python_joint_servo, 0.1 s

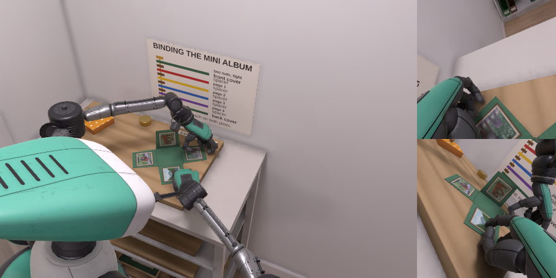R joints 81 15 -85 101 42 -46 36, 462 198 14, 14 25 -96, 48 83 29, 0, tips 32 78 94, 29 110 122, 6 40 64, -10 38 59, -22 38 54. L joints 99 59 -90 80 105 -58 -25, 610 285 33, -10 1 -100, -74 67 8, 34, tips 15 -13 109, 15 -81 111, 6 -44 74, -10 -40 66, -21 -39 59. Torso joints 174. Base. Camera 15 -431 925, 50 56 -66, 76 -65 2
right.servo_j([1.421, 0.263, -1.486, 1.769, 0.739, -0.796, 0.622])
right.gripper.move(0.000)
right.move_thumb(0.032, 0.078, 0.094)
right.move_index(0.029, 0.110, 0.122)
right.move_middle(0.006, 0.040, 0.064)
right.move_ring(-0.010, 0.038, 0.059)
right.move_little(-0.022, 0.038, 0.054)
left.servo_j([1.720, 1.027, -1.564, 1.397, 1.830, -1.011, -0.438])
left.gripper.move(0.034)
left.move_thumb(0.015, -0.013, 0.109)
left.move_index(0.015, -0.081, 0.111)
left.move_middle(0.006, -0.044, 0.074)
left.move_ring(-0.010, -0.040, 0.066)
left.move_little(-0.021, -0.039, 0.059)
torso.move(0.174)
base.move(0.000, 0.000, 0.000)

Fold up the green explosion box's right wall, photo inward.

right.servo_j([1.426, 0.250, -1.497, 1.747, 0.755, -0.816, 0.614])
right.move_index(0.027, 0.100, 0.125)
right.move_ring(-0.010, 0.038, 0.058)
left.servo_j([1.719, 1.023, -1.563, 1.390, 1.831, -1.010, -0.439])
left.move_index(0.015, -0.080, 0.111)
